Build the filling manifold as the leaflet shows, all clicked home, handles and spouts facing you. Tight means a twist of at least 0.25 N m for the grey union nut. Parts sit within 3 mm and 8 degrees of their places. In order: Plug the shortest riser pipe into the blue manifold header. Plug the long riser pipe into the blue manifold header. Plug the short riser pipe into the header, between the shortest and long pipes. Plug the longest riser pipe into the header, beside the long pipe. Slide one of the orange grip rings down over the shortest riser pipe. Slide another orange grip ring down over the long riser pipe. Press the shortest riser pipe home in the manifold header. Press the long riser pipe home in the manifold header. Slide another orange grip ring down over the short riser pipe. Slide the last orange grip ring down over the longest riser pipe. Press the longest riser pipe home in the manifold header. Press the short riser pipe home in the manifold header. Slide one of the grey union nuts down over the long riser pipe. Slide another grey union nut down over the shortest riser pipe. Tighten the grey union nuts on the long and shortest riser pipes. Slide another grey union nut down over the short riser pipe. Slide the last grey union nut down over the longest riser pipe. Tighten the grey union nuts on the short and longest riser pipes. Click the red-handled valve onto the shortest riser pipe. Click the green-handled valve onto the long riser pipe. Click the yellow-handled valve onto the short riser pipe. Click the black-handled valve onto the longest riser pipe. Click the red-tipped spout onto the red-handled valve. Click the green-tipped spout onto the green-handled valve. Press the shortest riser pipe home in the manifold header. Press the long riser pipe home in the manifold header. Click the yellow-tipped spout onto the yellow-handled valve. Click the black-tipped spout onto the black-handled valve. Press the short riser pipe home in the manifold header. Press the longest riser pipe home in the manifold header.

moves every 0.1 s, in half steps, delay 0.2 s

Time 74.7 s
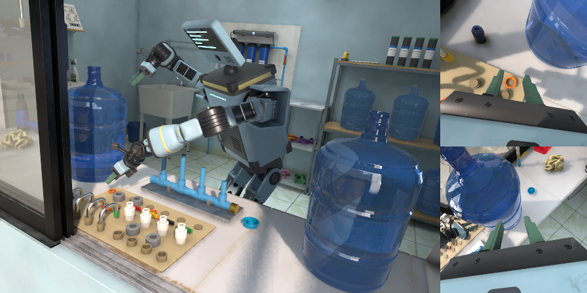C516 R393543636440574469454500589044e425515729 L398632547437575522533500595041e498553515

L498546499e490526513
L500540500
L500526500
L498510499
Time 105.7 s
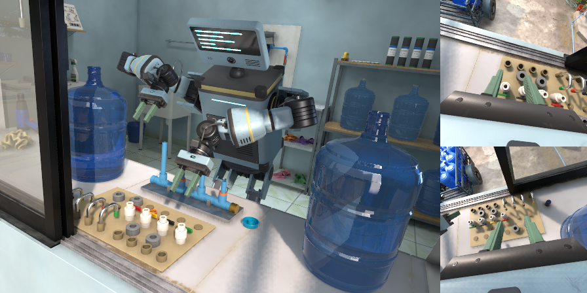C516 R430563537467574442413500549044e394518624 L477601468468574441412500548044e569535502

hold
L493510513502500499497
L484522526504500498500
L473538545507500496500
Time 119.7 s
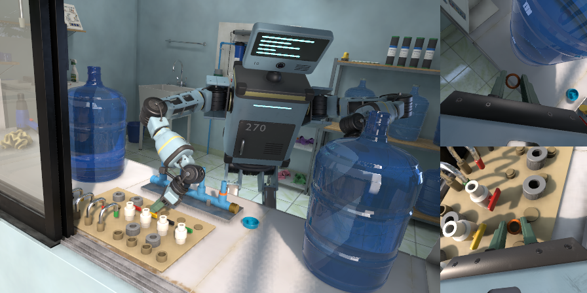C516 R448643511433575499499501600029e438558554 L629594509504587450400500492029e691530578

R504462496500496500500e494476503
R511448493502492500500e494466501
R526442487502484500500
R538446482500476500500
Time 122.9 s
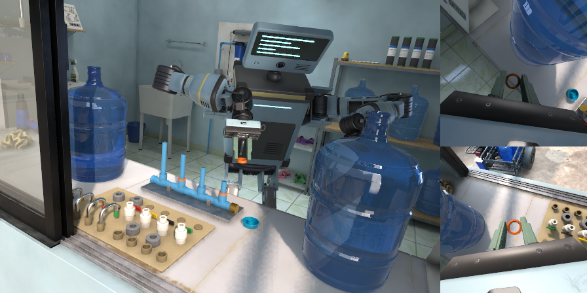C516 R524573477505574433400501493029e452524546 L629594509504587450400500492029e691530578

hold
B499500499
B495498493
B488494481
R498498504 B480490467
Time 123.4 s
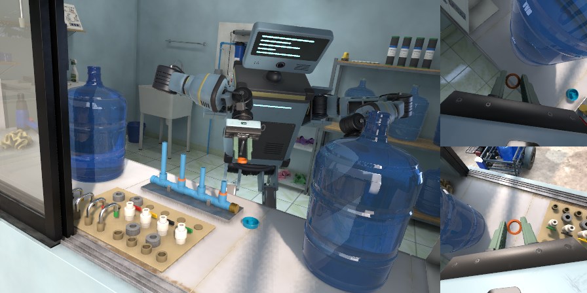C516 R524573477505575433400500493029e452524546 L629594509504587450400500492029e691529578

B472487455
B465485444
B460483437
B456482431
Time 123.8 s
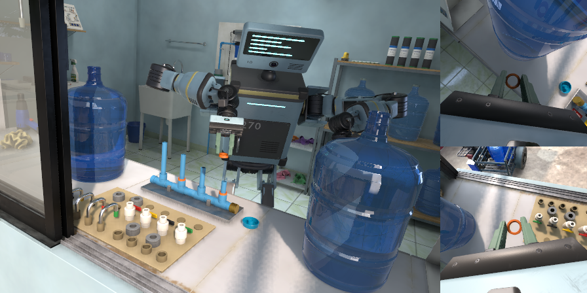C516 R506573488499575433400500502029e440524564 L613594510499587451400500502029e681529574

B454481428
B454481428
B456482429
B459483434
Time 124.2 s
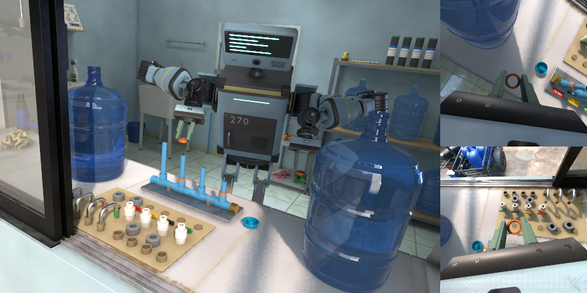C516 R468573522485574435403500523029e420524609 L578594521489587452403500522029e657529568

B464485442
B470487452
B476490462
B485493475
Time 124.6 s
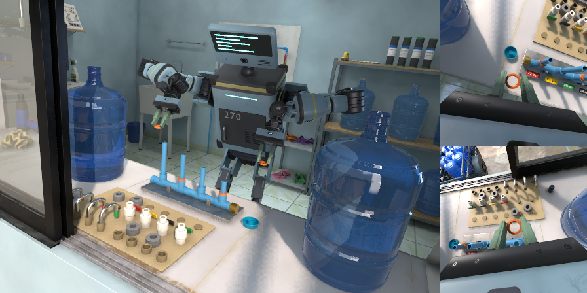C516 R439573561472574439409501542029e410524656 L547594537480587455409500542029e634529567

B494497489
hold
hold
hold
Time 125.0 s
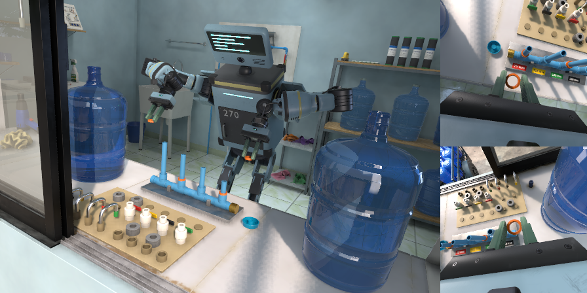C516 R430573578467574442413501549029e409524676 L535594546476587456413500549029e625529568

hold
hold
hold
hold
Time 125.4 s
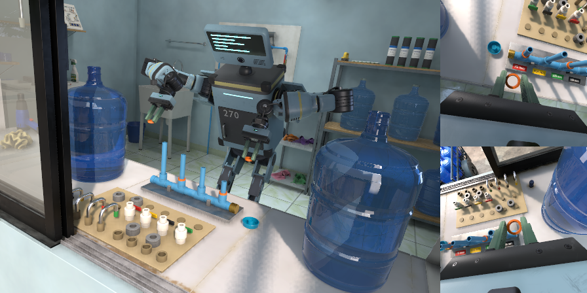C516 R431573577467574442413500549029e409524675 L536594545476587457413500549029e625529568

R513506491 L486500498
R528512481 L464500496
R549520464 L437502492
R567528450e538502429 L416504489
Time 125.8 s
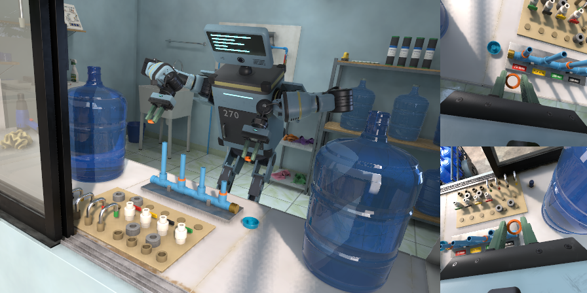C516 R432573576467575442413500549029e409524674 L534594545476587457413500549029e624529568

R564534454 L403502487
R552532465 L399502487e396490486
R530526480 L395500488
R510516493 L400500488
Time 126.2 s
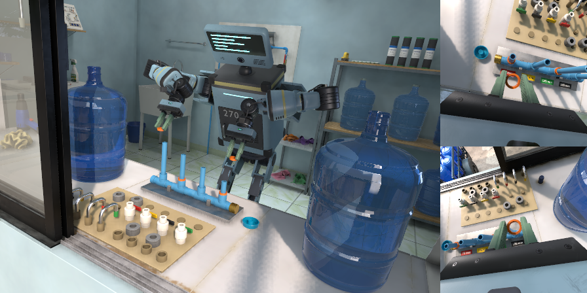C516 R444579567467575442413500550029e416525660 L517595543476587457413500549029e606528563

R503508496 L416506489
R502504499 L439512491
L468514494498500501500
L487512497
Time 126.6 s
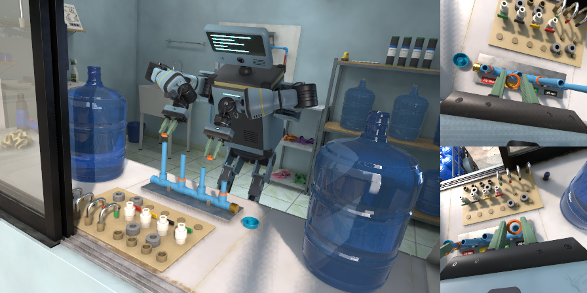C516 R448583565467575442413500549029e419528656 L495595540476587457413500549029e584529562

L497508499
hold
hold
hold
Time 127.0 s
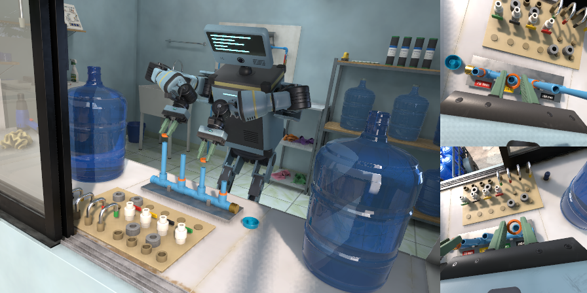C516 R448583565467574442413500549029e419528656 L491598540476587456413500549029e580531562

hold
R499506498 L500508500499500498500
R499516498 L500516500498500496500
R499524498 L499524498
R499528498498498501500 L499528498499500498500e491510500
R499528498 L500528500e491510500
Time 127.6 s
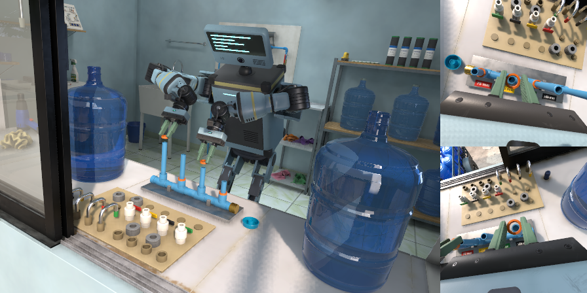C516 R448586564467575442413500549029e419529655 L491600540477587456413502549029e579532562

R500526500 L500524500e497510499
R500518500 L500520500e497510499
R500512500 L500512500e496506500
L500506500
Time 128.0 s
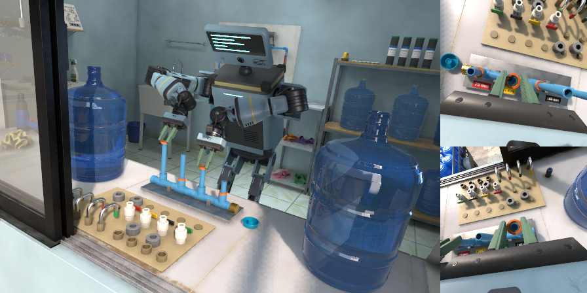C516 R448592564467574441413500549029e419532655 L491606539477587455413503549029e577534562

hold
hold
hold
R500506500 L500504500
R499514498 L500512500
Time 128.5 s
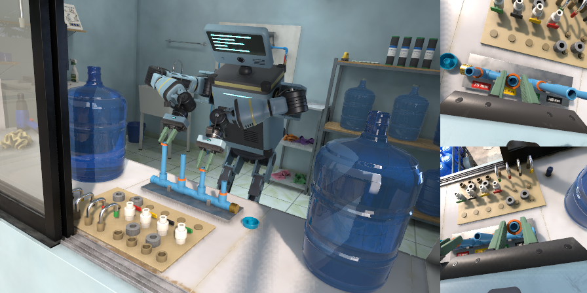C516 R448593564467574441413500549029e419533654 L491608539477587455413503549029e577535562

R499526498 L498524501
R500534500 L499530498
R500540500 L499536498
R500540500e502516495 L500538500
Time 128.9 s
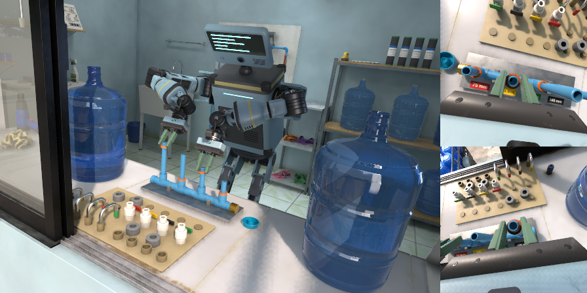C516 R448597564467574441413500549029e419534654 L490611540477587455413503549029e576537562

R500540500499502498500e504516494 L500538500
R499540498 L500538500
R499540498 L499532498
R500542500 L500530500e494512501
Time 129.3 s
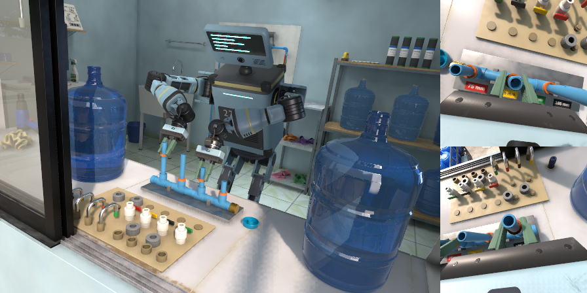C516 R448606564467574441413501549029e419539653 L490619539477587455413503549029e575542562

R500540500 L500520500
R500540500 L500512500
R500540500
R500540500e507518492
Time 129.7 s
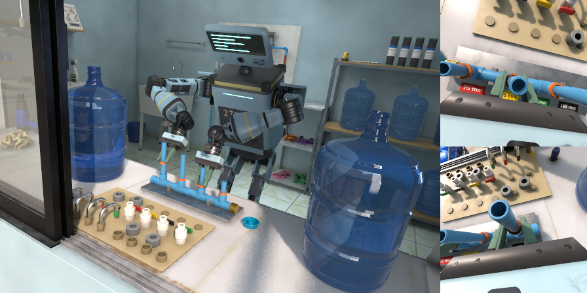C516 R448615564468574441413501549029e420545652 L490625539477587455413503549029e574545562

R498538501
R499530498
R499522498
R499512498500500500500
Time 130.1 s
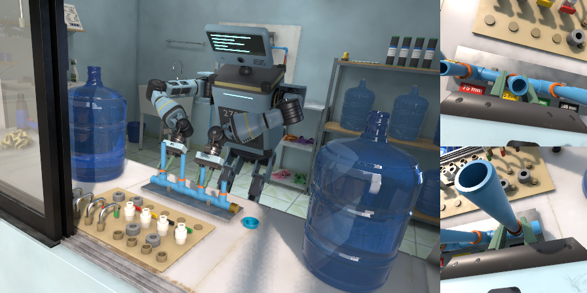C516 R448623564468574441413501549030e421549650 L491625539477587455413503549029e574545562

R498506496
hold
hold
hold
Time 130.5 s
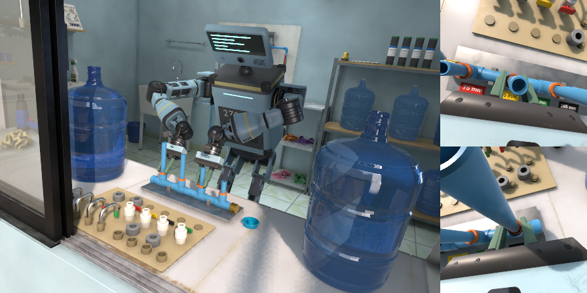C516 R448626564468575442413501549029e421552650 L490625540477587455413502549029e574545562

hold
R500500500500500500500
hold
hold
hold
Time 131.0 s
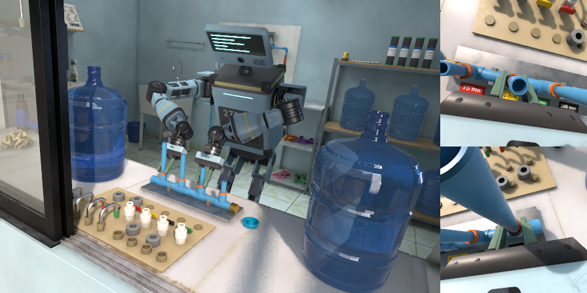C516 R448626564468575442413501549029e421552650 L490625539477587455413502549029e574545562

R499500498500500500514 L500500500500500500514
hold
hold
hold
R500496500 L500496500
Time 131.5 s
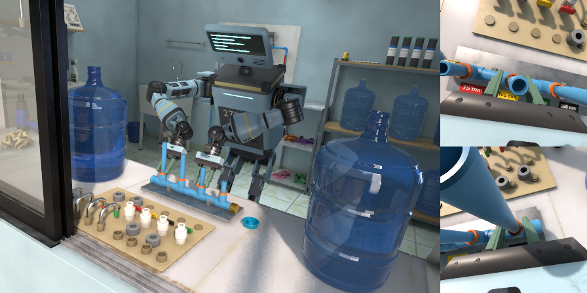C516 R448626564468575442413501549043e421552650 L490625539477587455413502549043e574545562

R500488500 L500486500498500501500
R499480498 L499480498494502505500
R498476496501502502500 L501482497486502512500
R498480496501504502460 L501486497479502515500
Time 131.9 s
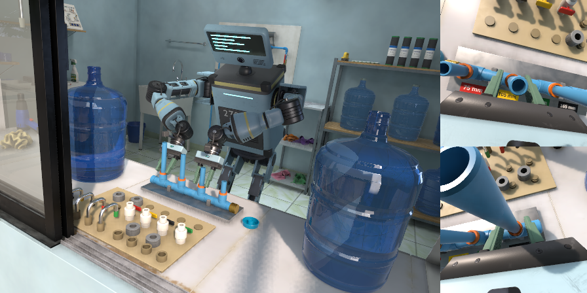C516 R448625564468575442413501549043e421551650 L490624539477586455413503549043e574544562

R501490497500502500460 L499490498480502514500
R500498500500500500466 L499494498485502510500
hold
hold
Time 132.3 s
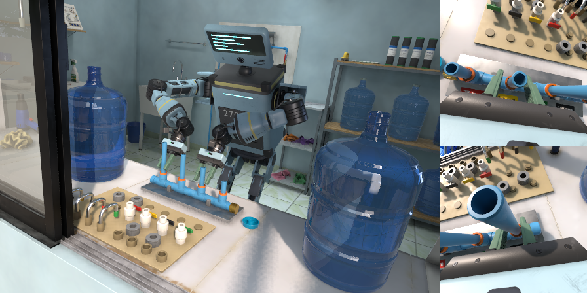C516 R448621563466575442414500551021e421549650 L490621539468577445414500551043e578545561

L500500500
L500500500501500502460
L500500500501500502460
L500500500500500500460
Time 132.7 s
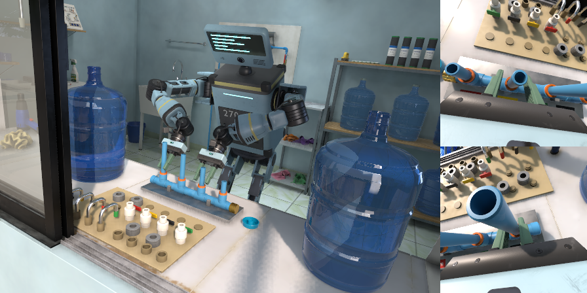C516 R448621563467575442414500551020e421549650 L490620539466575443414500551043e579545561

hold
hold
L500500500
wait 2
R500498500 L500498500500498500500
R500494500 L501494502e494490501
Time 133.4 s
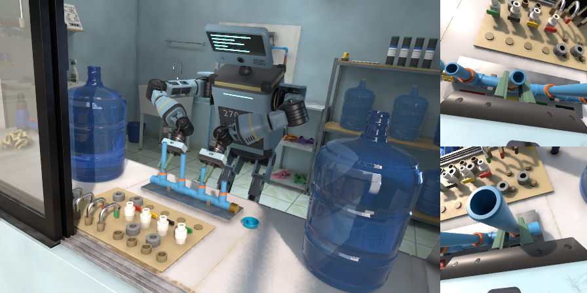C516 R448621563466575442414500551020e421549650 L490620539466574443414500551020e579546561

R500492500499498503500 L501492502
L501496502499500498500
hold
R500496500 L502502499
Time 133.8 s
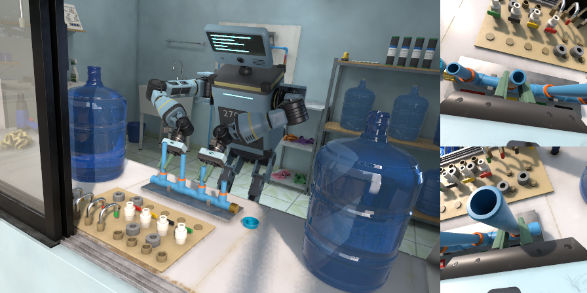C516 R448621563467575442414500550020e421549650 L490619539466574442414500550020e578544561

R500502500 L502510499
R500508500 L503516501498500501500
R500514500 L501516502
R500518500498500501500 L502520499
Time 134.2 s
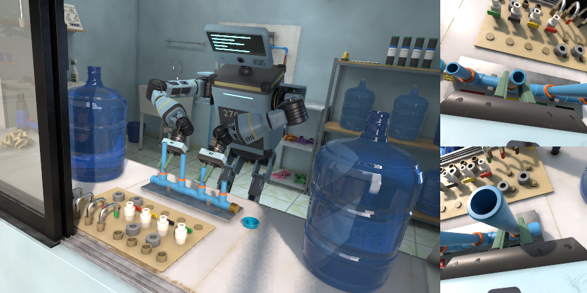C516 R448621563467574442413500550020e421549650 L490620539466574442414500550020e578545561

R500522500498500501500e503506496 L502524499502500499500
R500524500 L502524499
hold
hold
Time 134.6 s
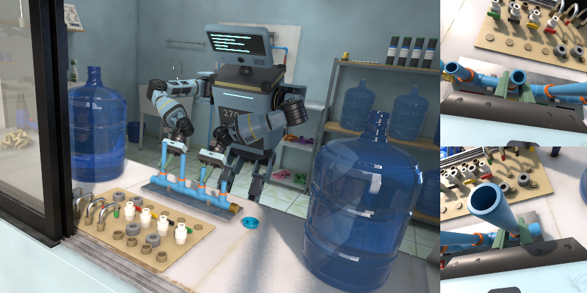C516 R448621563466573441413500550020e421549650 L490620539466573441414500550020e578546561

hold
R500520500 L502518499
R500514500504500498500 L502512499
R501508502 L503508501504500498500
R501504502504500498524 L503504501504500498524
hold
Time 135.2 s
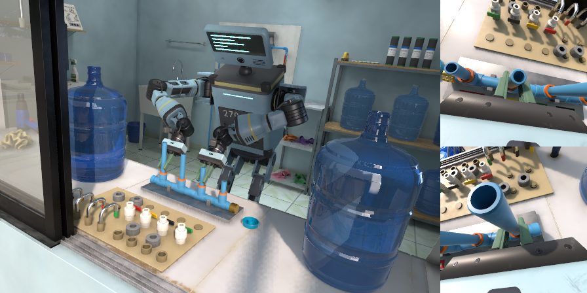C516 R448621563466573441413500550020e421549650 L490620539466573441414501550020e578546561

hold
R501500502502500499500
L501498502
R504500507 L504496507
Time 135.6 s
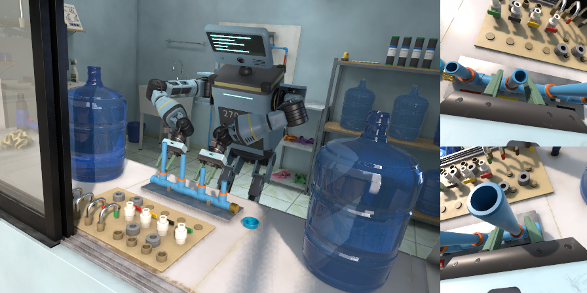C516 R448621563466574442413500550044e421549650 L490621539466574442414501550044e578546561

R511496517 L510494515
R518486531 L517488529e511486499
R523480545 L524478542e515478499
R518472556 L527466544e521474498
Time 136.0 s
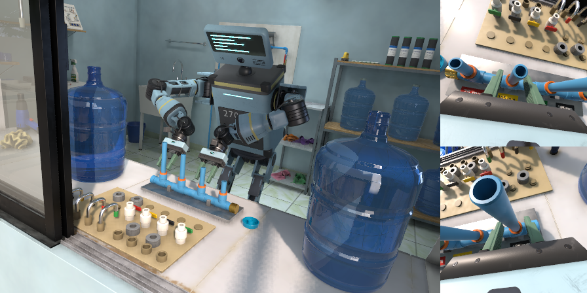C516 R449620566466574442413500550044e421549650 L492619541466574442414500550044e579545561

R509466565 L533458537
R489456571e465468550 L533452508
R469452576e455462570 L534452474
R458454576e457466578 L534456440502498499500
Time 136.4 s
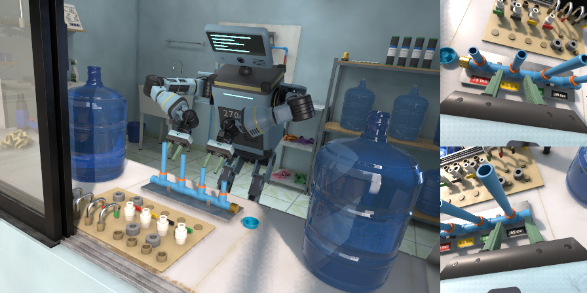C516 R452613579466574442413500550044e416545656 L499611550466574442414500551044e584540561

R457458569502498499500 L534462417
R466468551 L534464408
R476478532 L535464406e546484506
R489490514 L532464409e539482507
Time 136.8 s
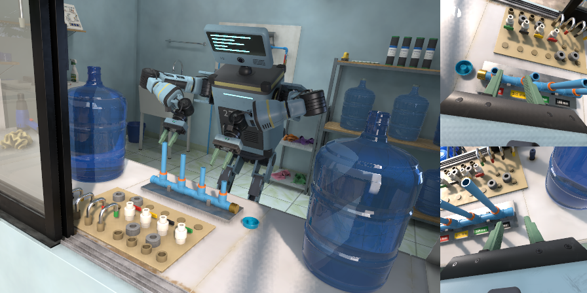C516 R444602595467574441413500549044e407537672 L506602535467575442413501550044e595534561

R497498504 L531468419e528484506
L524478441
L514484461498498501500
L506490481
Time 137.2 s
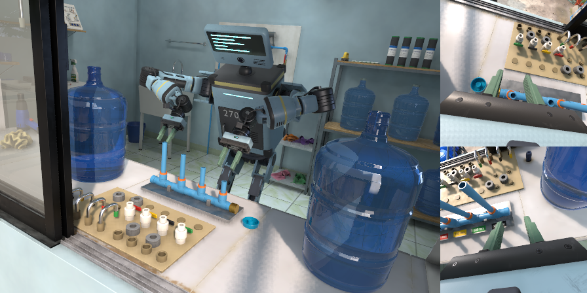C516 R442601597467575442413500549044e405536679 L513595517467575442413501550044e604530562

hold
hold
hold
hold
hold
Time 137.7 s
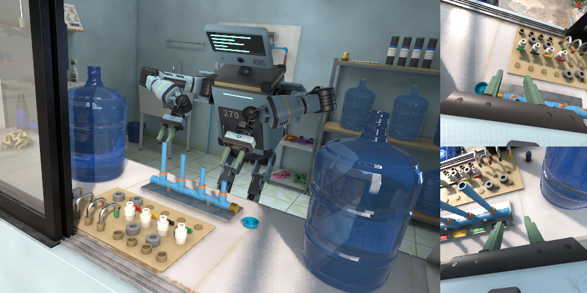C516 R442601597467574442413500549044e405536679 L514593513468574441413501549044e605530563

B502503496
B507508488
B512514479
B517520472
B521524466
B523527461
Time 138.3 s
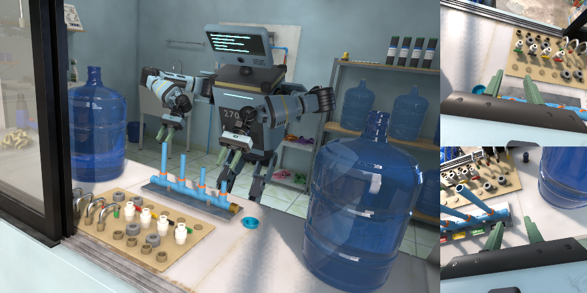C516 R440600598465574443415500552044e406536679 L510593511466574442415501552044e602530557

B526530456
B528532452
B530534451
B530534451
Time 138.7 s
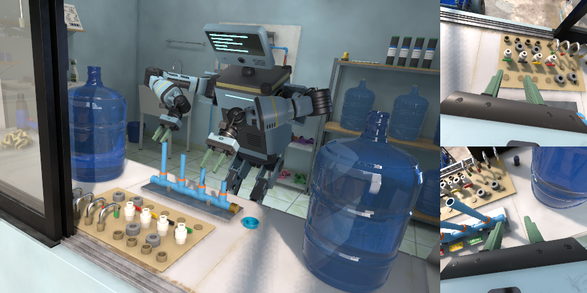C516 R435600596459574447421500562044e411536681 L494593501459574447421501562044e591530536

B529532452
B527530454
B524528459
B521524465
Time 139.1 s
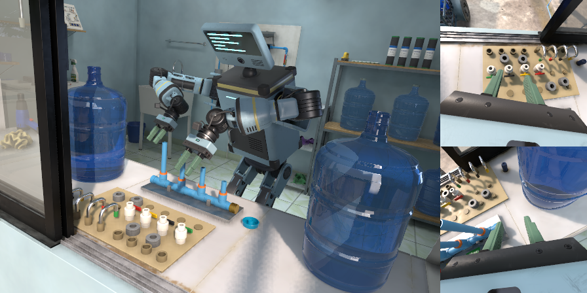C516 R428601594451574454432500573044e417536683 L472593491451574454432501573044e573530511

B517520471
B512515479
B508510486
B504504494
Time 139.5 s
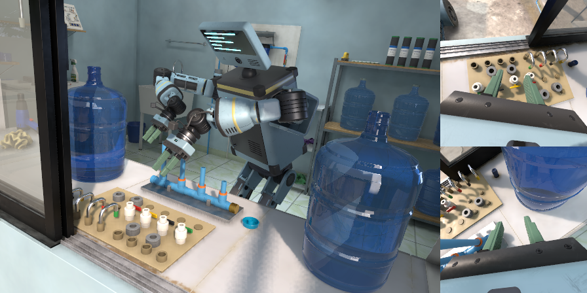C516 R423601593446575460440500580044e422536683 L455593487447574460440501580044e558530496

hold
hold
hold
hold
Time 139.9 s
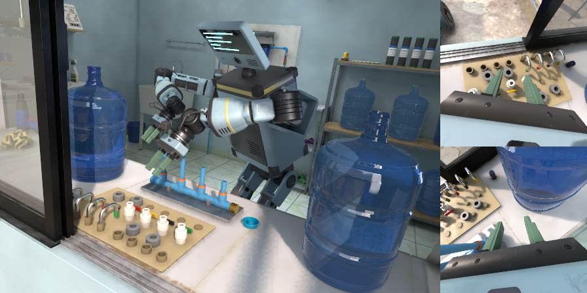C516 R422601594445575462443500582044e423536683 L451593486446574461442501582044e554530492

hold
hold
hold
R497506485500496500512 L495512496501496498512
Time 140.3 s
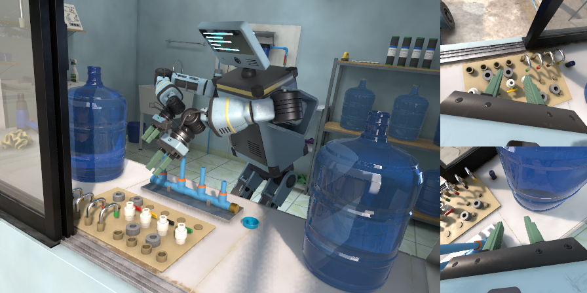C516 R422601594445574462442500582044e423536683 L451593486445574461442501582044e554530492

R494514465500490500500 L490528490504490495500
R490524437501484498500 L482548481506482492500
R487532415501478498500 L477566475507474490500
R486538403501474498500e498512433 L474576472510470490500e433536524
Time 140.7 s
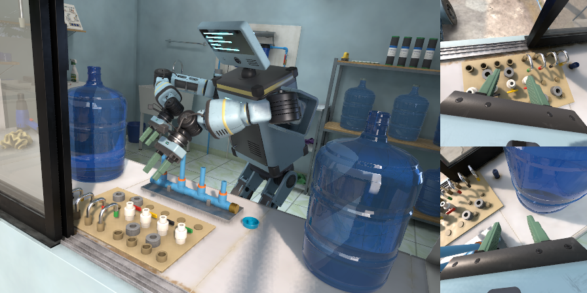C516 R421603588448575459438500579056e423537681 L450597485449576459438500578056e552531493

R485538398501470498500e502512428 L472580471512468491500e431542530
R485538398501470498500e506516426 L472580471512470491500e430550535
R487540399501472498500e511520423 L475578473510472493500
R487540399501472498500e515522421 L480570480508478493500
